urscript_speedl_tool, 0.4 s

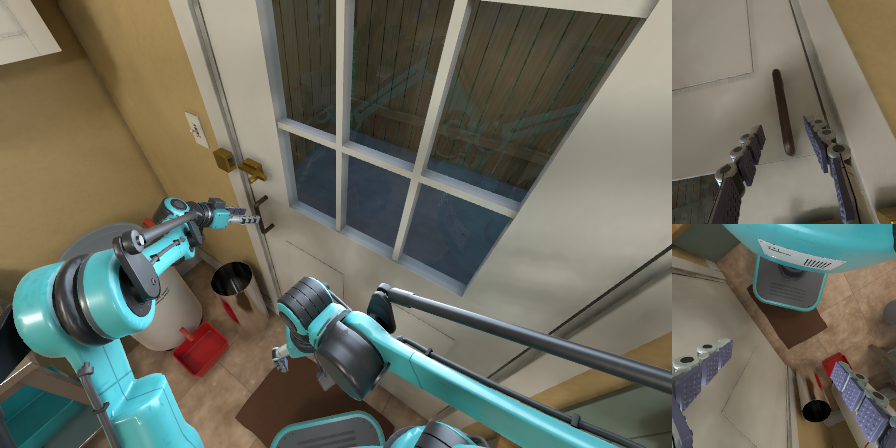R -45 648 200, 0 100 0, -98 0 -17, 116. L -288 651 646, 44 64 63, -82 0 57, 52. Camera 1678, 0 73 68, 100 0 0

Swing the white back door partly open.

speedl(in_tool([0.000, 0.000, 0.000, 0.00, 0.00, 0.00]), a=5) # right
rq_move(0) # right
speedl(in_tool([0.000, 0.000, 0.000, 0.00, 0.00, 0.00]), a=5) # left
rq_move(140) # left
